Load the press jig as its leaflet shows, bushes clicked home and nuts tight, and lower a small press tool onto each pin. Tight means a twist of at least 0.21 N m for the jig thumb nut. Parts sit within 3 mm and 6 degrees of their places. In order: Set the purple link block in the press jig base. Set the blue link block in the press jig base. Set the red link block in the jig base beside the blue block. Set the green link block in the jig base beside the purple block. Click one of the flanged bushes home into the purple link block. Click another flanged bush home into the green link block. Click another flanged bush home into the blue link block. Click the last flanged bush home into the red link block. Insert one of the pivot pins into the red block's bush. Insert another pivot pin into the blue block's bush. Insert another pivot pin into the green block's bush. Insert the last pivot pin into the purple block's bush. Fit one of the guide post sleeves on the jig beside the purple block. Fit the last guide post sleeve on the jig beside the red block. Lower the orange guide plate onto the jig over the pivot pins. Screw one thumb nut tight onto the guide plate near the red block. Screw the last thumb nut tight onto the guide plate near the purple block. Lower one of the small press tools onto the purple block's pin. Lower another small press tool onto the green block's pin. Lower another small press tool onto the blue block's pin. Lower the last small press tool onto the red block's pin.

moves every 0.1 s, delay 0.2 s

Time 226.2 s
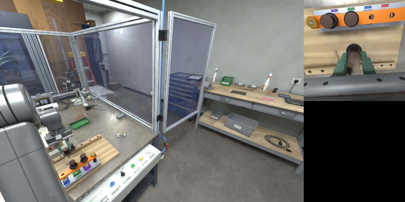C525 R377636365500600501434500425029e423528298

R507503468
R505504481
R503502491
R501500497
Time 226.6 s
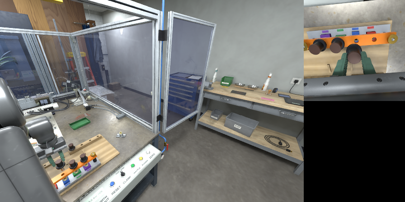C525 R380637349500600500434500425029e427524291

hold
hold
hold
hold
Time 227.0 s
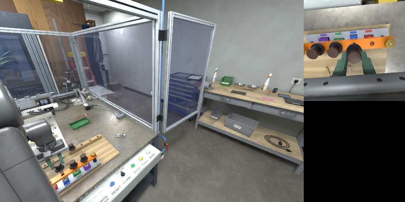C525 R380638348500600500434500425029e427524290

hold
R501499500
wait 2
R501499499
hold
R501501499
R500505499
R499508499
R500507499
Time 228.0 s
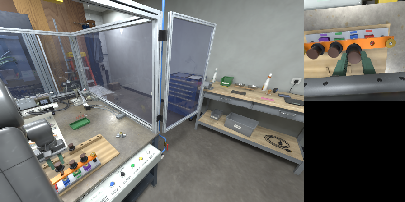C525 R381638348500600500434500425029e427524291

R501506499
R501506499
R501509499
R501511499
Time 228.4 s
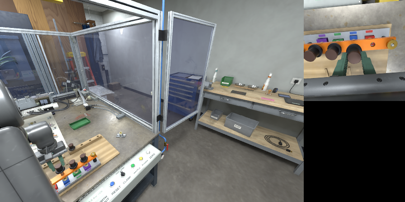C525 R380642348500600500434500425029e425525292

R501511500
R501508500
R501505499
hold
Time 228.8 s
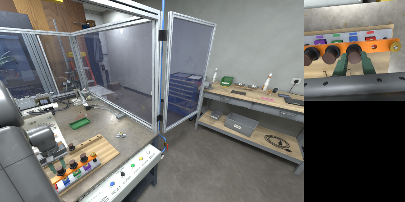C525 R380647348500600500434500425029e423526294

hold
R500501500
hold
R501501499500500500514
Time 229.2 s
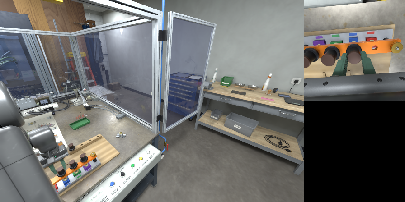C525 R380647348500600500434500425029e422526294

R501501499500500500510
hold
hold
hold
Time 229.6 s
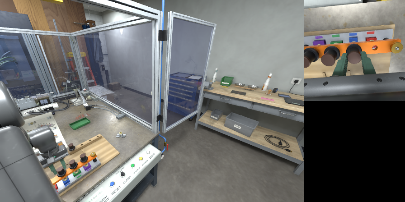C525 R380647348500600500434500425039e422526294

hold
R500496500
R500491500
R498486506
